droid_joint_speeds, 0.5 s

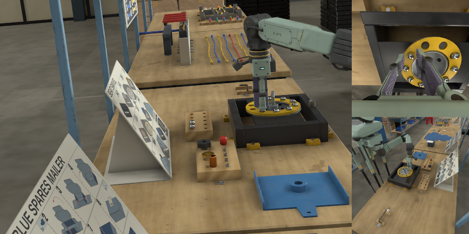R joints -56 105 78 116 71 94 -62, 644 -33 108, 0 0 -100, 0 -100 0, 28. Torso joints 618. Base. Camera 856 1699 614, 4 -96 -29, -100 -1 -9

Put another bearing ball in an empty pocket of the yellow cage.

[0.43, 0.05, 0.14, -0.73, 0.06, 0.09, 0.31, 0.77, 0.000, 0.000, 0.000, 0.000]
